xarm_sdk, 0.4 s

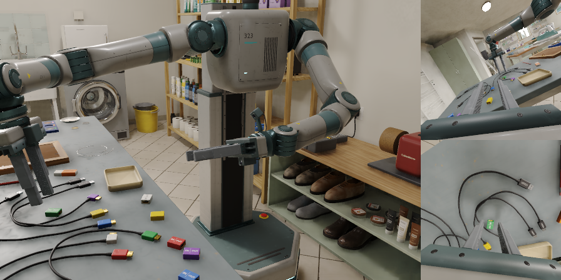R 433 -803 50, 11 17 -98, -85 53 0, 40. L 519 -461 111, -5 -100 0, -95 4 -31, 40. Camera 1269 -809 418, -84 44 -31, 46 89 -1
right.set_servo_cartesian([432.7, -803.4, 50.0, -179.9, 11.9, -121.9])
right.set_gripper_position(267)
left.set_servo_cartesian([518.9, -461.1, 110.5, -89.9, -71.9, 177.3])
left.set_gripper_position(268)

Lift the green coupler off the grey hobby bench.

right.set_servo_cartesian([434.3, -800.0, 19.7, -179.9, 11.9, -121.9])
left.set_servo_cartesian([519.0, -461.1, 110.4, -89.9, -71.9, 177.3])
